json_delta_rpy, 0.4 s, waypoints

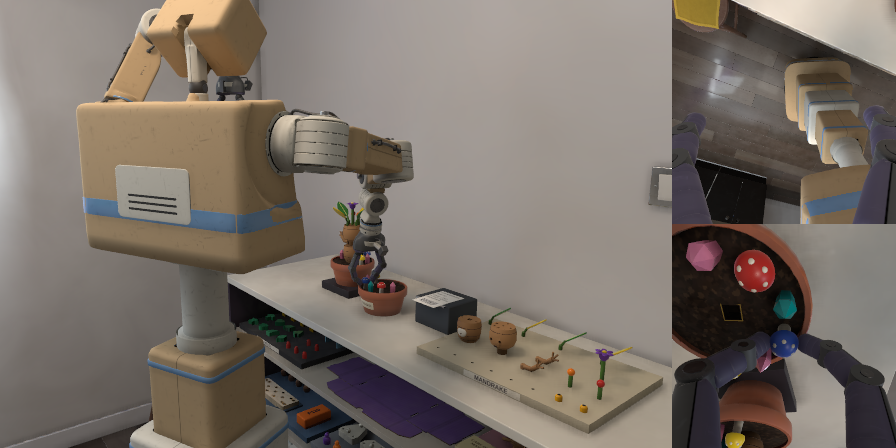R 510 -126 93, 13 16 -98, -80 60 -1, 20, tips 0 -19 146, 0 18 147. L 404 245 505, 0 0 -100, 0 -100 0, 126, tips 0 75 146, 0 -74 147. Base. Camera -841 -809 565, 85 49 -20, 50 -87 -1

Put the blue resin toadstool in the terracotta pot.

{"right": {"position": {"x": 0.0, "y": 0.4, "z": 5.0}, "grip": 0.44, "thumb": {"thumb_x": 0.0, "thumb_y": -20.7, "thumb_z": 0.0}, "index": {"index_x": 0.0, "index_y": 20.8, "index_z": -0.1}}, "base": {"forward": 0.2, "left": 0.2, "turn_left": 0.0}}
